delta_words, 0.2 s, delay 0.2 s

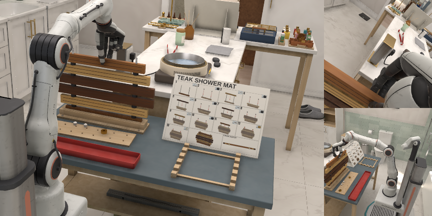R -215 546 1707, -3 100 1, 25 0 97, 12, tips 22 50 176, 33 83 178, 9 83 177, -14 61 80, -31 59 72. Base. Camera 856, 3 41 91, 100 -7 0

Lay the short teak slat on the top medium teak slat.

R up 1 open 3t500499500i500502500m500502500r500500499l501500500 B500500500
